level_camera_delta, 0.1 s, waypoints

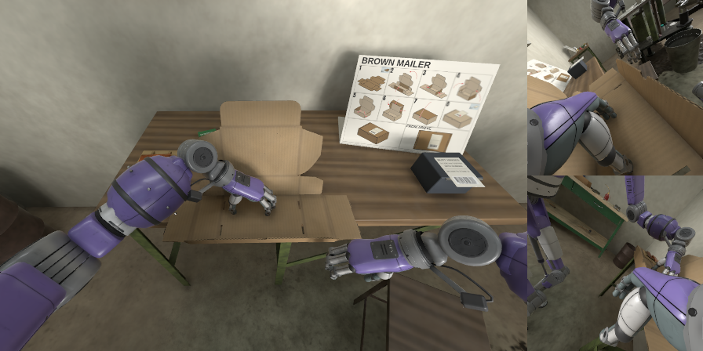R 195 489 142, -9 100 2, -99 -9 11, 64, tips 15 8 124, 21 85 125, 4 89 125, -13 89 121. L -36 490 311, 0 100 1, -100 0 1, 82, tips 16 0 125, 21 -93 126, 4 -101 125, -13 -97 121. Base. Head 0 48. Camera 1307, 0 74 67, 100 0 0

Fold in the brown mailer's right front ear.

R520490520498488491492t500509499i500495500m500499500r500495500 L495521497498500501485t499496500i500500500m500501500r500500500 B500500500 E500499
